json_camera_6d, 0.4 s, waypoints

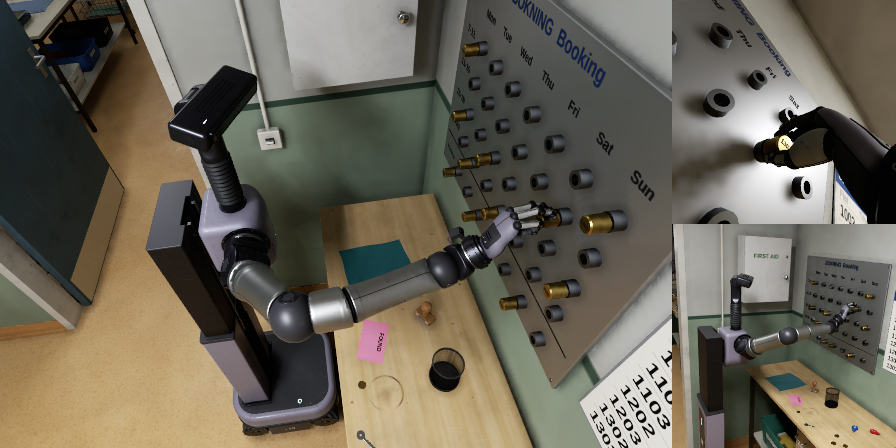R 370 -9 728, 99 -13 3, -7 -66 -74, 20, tips 14 23 107, 19 55 105, 2 55 104, -8 34 56. Base. Camera 1994, -7 -66 -75
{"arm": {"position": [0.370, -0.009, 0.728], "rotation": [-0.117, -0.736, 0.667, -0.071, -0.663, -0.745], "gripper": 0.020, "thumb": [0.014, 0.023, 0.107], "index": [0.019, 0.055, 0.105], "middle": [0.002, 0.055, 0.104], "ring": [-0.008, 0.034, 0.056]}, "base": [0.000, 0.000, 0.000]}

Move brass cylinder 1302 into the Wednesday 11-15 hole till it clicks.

{"arm": {"position": [0.357, -0.008, 0.726], "rotation": [-0.116, -0.740, 0.663, -0.075, -0.659, -0.749], "gripper": 0.005, "thumb": [0.016, 0.059, 0.093], "index": [0.017, 0.038, 0.099], "middle": [0.004, 0.039, 0.097], "ring": [-0.008, 0.033, 0.056]}, "base": [0.000, 0.000, 0.000]}
